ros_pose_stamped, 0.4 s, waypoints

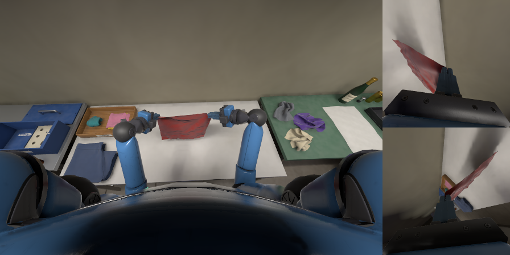R 487 -104 397, 44 72 -53, -54 -26 -80, 2. L 479 181 398, 74 -27 -61, 57 -22 79, 2. Base. Head 0 60. Camera 97 0 945, 50 0 -87, 0 -100 0
right_pose: {position: {x: 0.4865, y: -0.1038, z: 0.3969}, orientation: {x: -0.793, y: 0.371, z: -0.053, w: 0.481}}
right_gripper: {position: 0.0016}
left_pose: {position: {x: 0.4792, y: 0.1809, z: 0.3981}, orientation: {x: 0.738, y: 0.512, z: 0.252, w: 0.359}}
left_gripper: {position: 0.0018}
base: {forward: 0.0000, left: 0.0000, turn_left: 0.000}
head: {pan: -0.002, tilt: 1.049}

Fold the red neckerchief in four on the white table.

right_pose: {position: {x: 0.4667, y: -0.0955, z: 0.3695}, orientation: {x: -0.787, y: 0.394, z: -0.018, w: 0.475}}
right_gripper: {position: 0.0000}
left_pose: {position: {x: 0.4602, y: 0.1902, z: 0.3704}, orientation: {x: 0.749, y: 0.516, z: 0.237, w: 0.341}}
left_gripper: {position: 0.0002}
base: {forward: 0.0000, left: -0.0001, turn_left: 0.000}
head: {pan: -0.003, tilt: 1.048}
